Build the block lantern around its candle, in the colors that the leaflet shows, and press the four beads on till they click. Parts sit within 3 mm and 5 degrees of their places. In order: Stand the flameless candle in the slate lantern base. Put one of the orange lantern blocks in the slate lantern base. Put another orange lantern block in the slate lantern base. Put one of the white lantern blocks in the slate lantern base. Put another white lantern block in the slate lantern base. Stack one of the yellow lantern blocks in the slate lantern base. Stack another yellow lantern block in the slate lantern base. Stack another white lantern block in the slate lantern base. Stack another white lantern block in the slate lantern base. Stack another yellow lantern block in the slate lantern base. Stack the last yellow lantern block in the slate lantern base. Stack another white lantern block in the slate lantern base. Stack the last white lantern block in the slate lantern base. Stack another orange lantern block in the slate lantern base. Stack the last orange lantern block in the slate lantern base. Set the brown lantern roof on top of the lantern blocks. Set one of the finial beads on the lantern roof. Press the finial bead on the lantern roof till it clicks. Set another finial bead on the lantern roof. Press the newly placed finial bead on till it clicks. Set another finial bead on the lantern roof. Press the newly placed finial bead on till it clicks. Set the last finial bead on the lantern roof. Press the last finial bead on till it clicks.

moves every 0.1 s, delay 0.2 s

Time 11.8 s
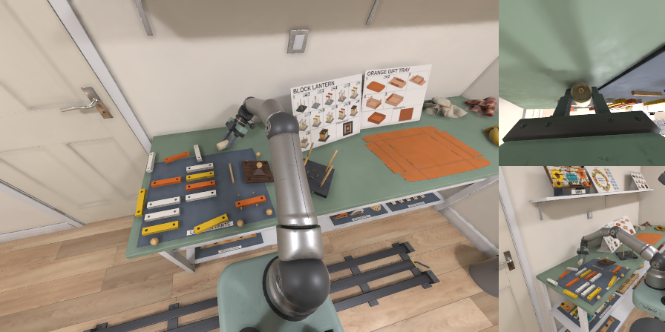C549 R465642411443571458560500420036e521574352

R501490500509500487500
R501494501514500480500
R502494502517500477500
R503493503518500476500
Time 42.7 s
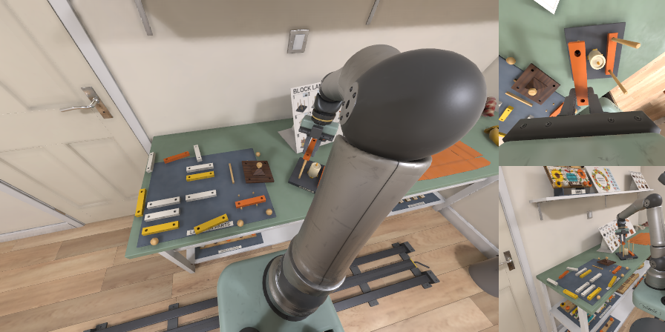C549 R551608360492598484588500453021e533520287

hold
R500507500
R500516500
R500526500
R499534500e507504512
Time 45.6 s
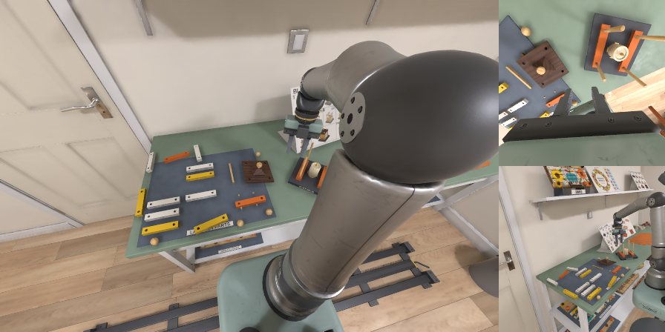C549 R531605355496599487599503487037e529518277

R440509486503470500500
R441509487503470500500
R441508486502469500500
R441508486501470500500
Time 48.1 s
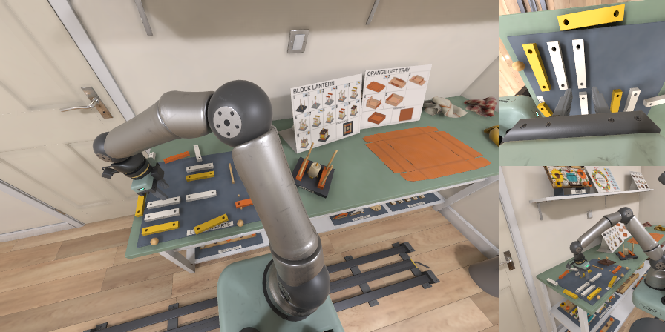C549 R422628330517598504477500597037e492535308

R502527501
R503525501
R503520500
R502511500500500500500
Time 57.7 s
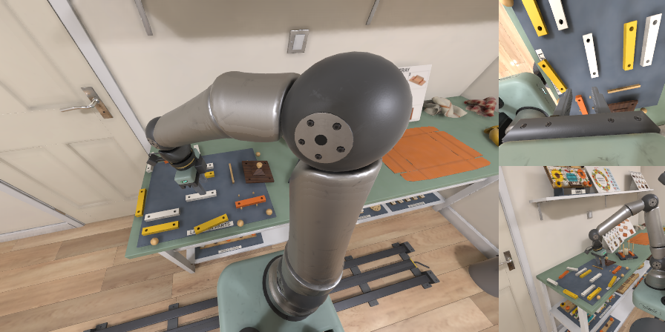C549 R452617326518598502490499600037e515521288

R445511482500492500500
R451513484500493500500
R469517490
R488519496
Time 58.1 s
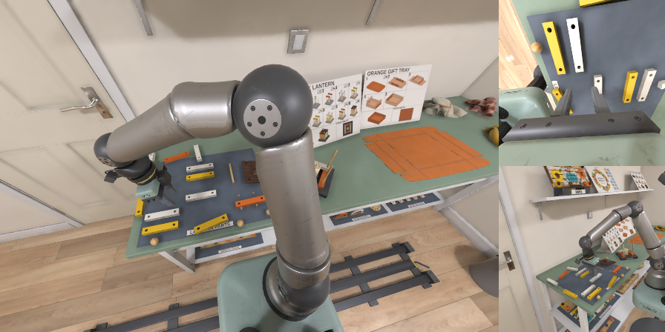C549 R428622318518598504479500598037e500529301

R498511500
R499503500
hold
R500500500500499500500
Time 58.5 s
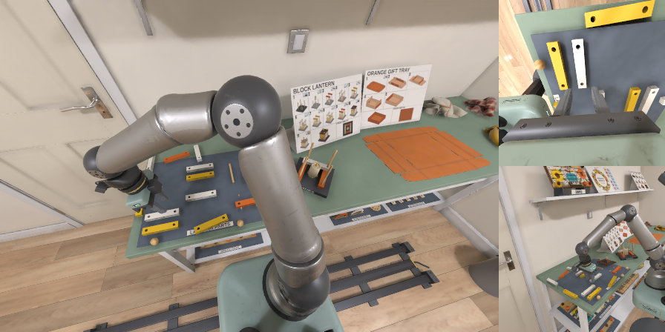C549 R425627317518598505478499598037e496532304

hold
hold
R497509500
R495518500
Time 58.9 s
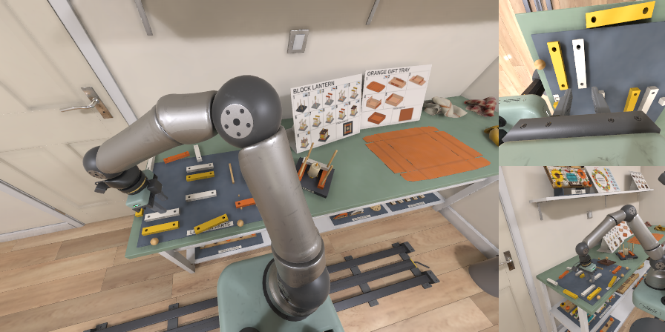C549 R425627317518598505477499597037e496532304

R498525500499500500500
R502527500
R503525501
R503519501
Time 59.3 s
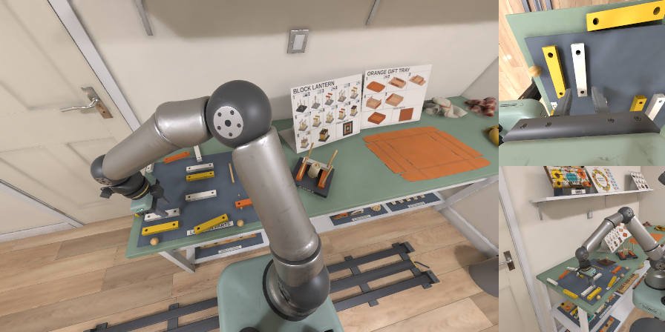C549 R424637317518598504477500597037e492535308

R503511500
hold
R500500500
R500500501500500500463
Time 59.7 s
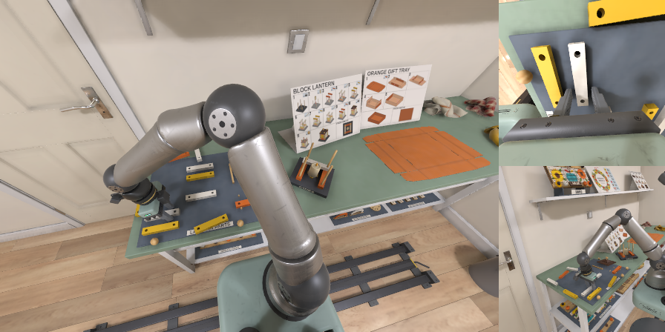C549 R425643317518598504477500597037e491537309

hold
hold
hold
hold
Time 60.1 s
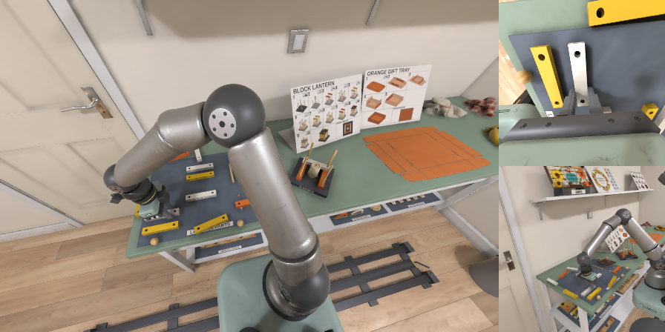C549 R425643318518598504477500597021e491537309

hold
R500490500
R503480500
R519475504500503500500
R537474508500505500500
R549478510500507500500
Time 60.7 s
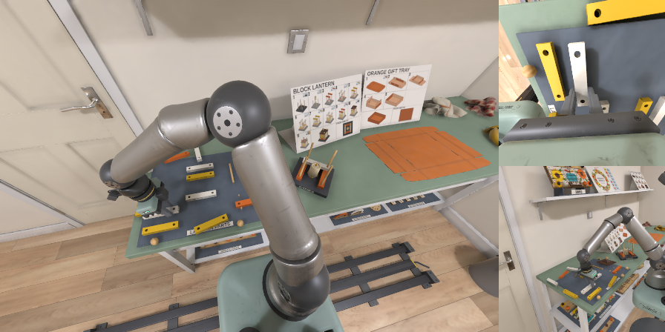C549 R429635318518598504479500598021e496533306

R555484511500508500500
R558487513500509500500
R559487512500509500500
R558487512500509500500
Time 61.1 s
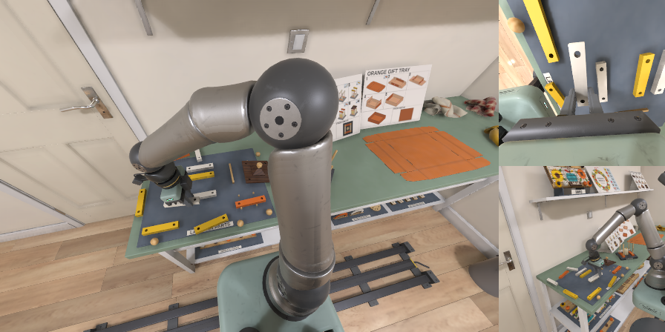C549 R452627324517599502491499600021e513522291

R558487512500508499500
R557487513499508499500
R557487513499509500500
R558486512500509500500
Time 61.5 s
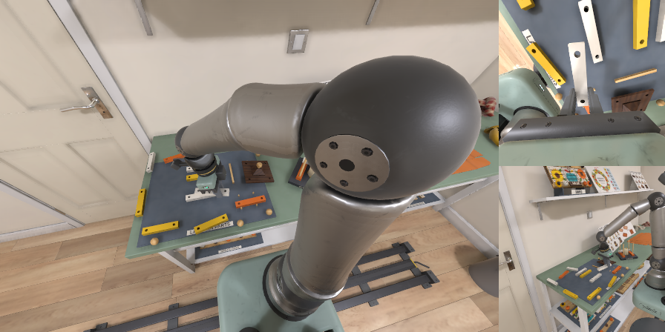C549 R478621329517599499504500600021e521518272

R558486512501508499500
R558487513500508499500
R558487513500508499500
R559487513500508499500
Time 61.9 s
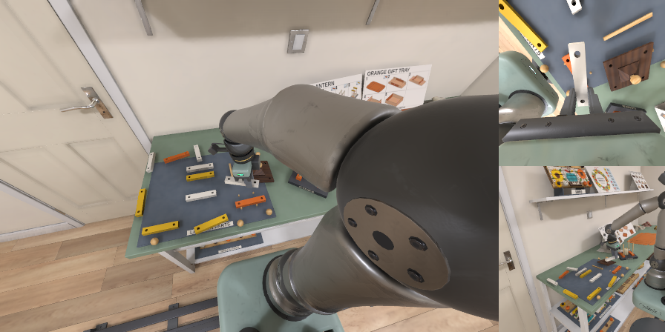C549 R504615335516599497517500598021e523518260

R558487513500509499500
R558487513500509499500
R558487513500508499500
R559487514500508499500
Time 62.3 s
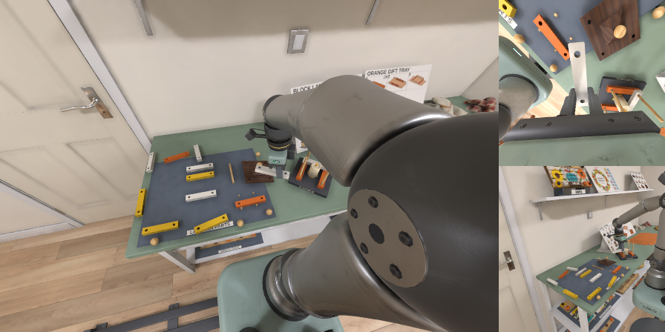C549 R530610340516599495530500595021e524518259

R558487514500509498500
R557487513500509498500
R552490512500507499500
R536500508500505499500
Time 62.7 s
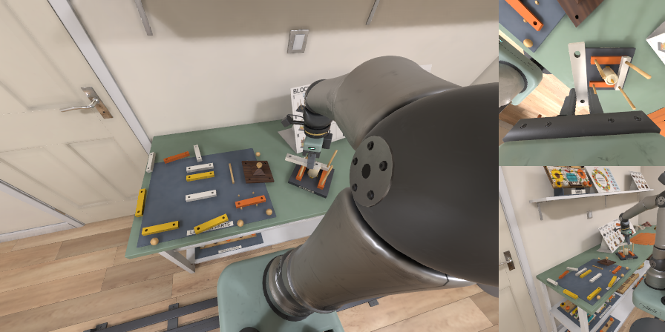C549 R556604346516598493543500590021e527518266

R518509504
R506508502500501499500
hold
hold
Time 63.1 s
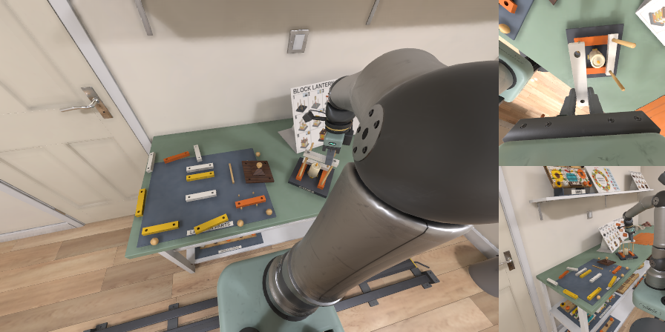C549 R566605348516598492547500588021e530518272

R500500500
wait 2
R500503500
R500506500
R499507500
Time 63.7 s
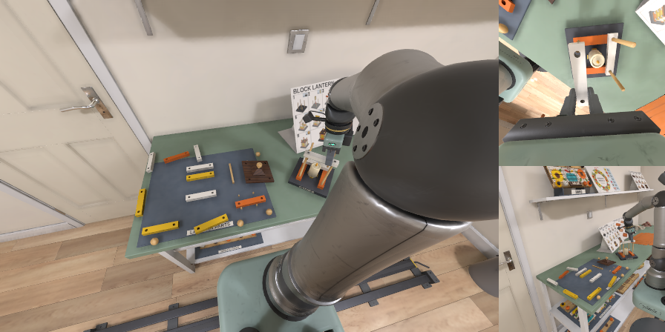C549 R566605348516598492547499588021e530518272

R499507500
hold
hold
R500500500
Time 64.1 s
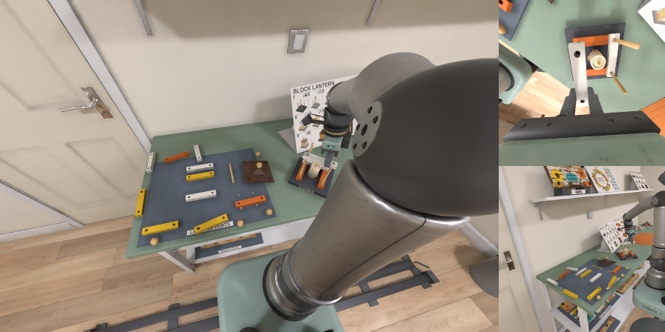C549 R566609348516598492547500588021e530518273

hold
R500502500
R500509500
R500519500
R500531500
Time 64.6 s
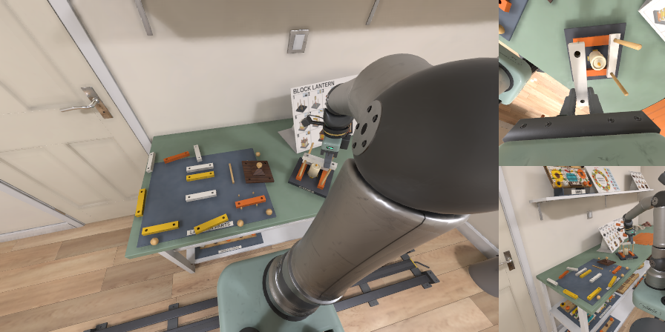C549 R566610348516598492547500588021e530518274

R500540500
R500543500
R500539500
R500528500
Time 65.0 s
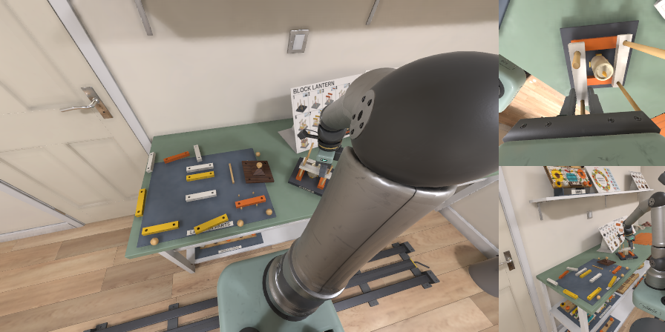C549 R566627348516598491548500588021e533519281

R500516500500500500500
R500507500
hold
R500500500
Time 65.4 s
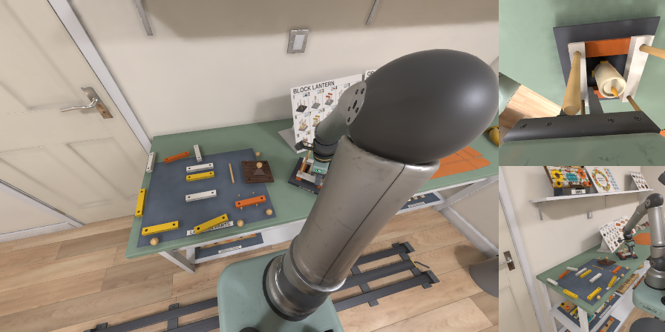C549 R566635348516598491547500588021e535520286

hold
R500500500500500500510
R500500500500500500503
R500498500
R500492500
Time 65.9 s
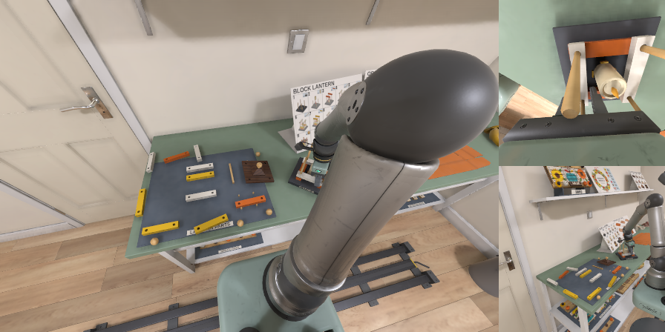C549 R566635348516598492548500588024e535520286

R500483500
R500469500
R500456500
R500446500
